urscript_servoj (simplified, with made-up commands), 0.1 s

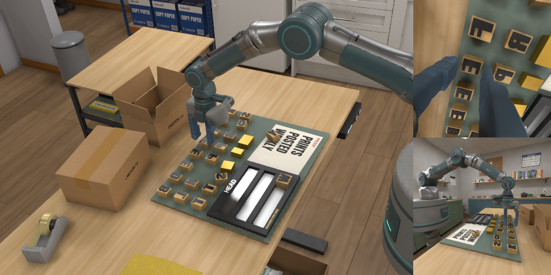R joints 22 68 59 0 53 -95, 698 -267 48, 0 0 -100, -96 29 0, 40. Torso joints 253. Base. Camera 362 856 982, 23 -75 -62, -97 -21 -10
servoj([0.3808, 1.1916, 1.0226, 0.0004, 0.9223, -1.6534])
rq_move(142)
set_torso([0.253])
set_base([0.000, 0.000, 0.0000])

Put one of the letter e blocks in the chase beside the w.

servoj([0.3804, 1.2136, 1.0124, 0.0007, 0.9081, -1.6478])
set_base([0.000, 0.000, -0.0001])
